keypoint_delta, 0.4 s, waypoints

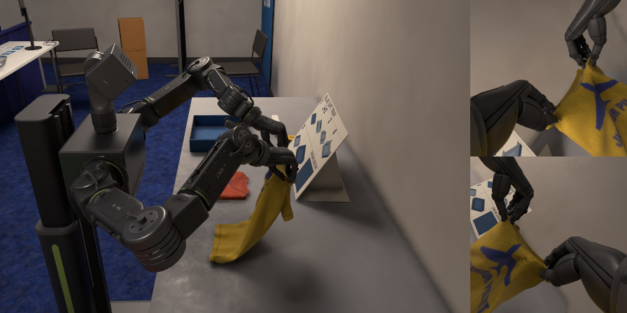R 133 535 917, 32 94 15, 84 -35 42, 1, tips 13 33 104, 18 48 106, 4 46 105, -11 40 102, -23 41 92. L 131 534 1051, 33 93 -14, -86 36 37, 0, tips 12 -30 104, 19 -43 106, 4 -43 106, -11 -38 102, -23 -40 92. Base. Camera 808, 0 46 89, 100 -1 0

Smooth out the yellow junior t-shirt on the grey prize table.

R479453495521493511512494507t505536477i498477489m500489494r500500500l500500500 L479453504518493492517490492t506462477i496524487m500513492r500500500l500500500 B500500500
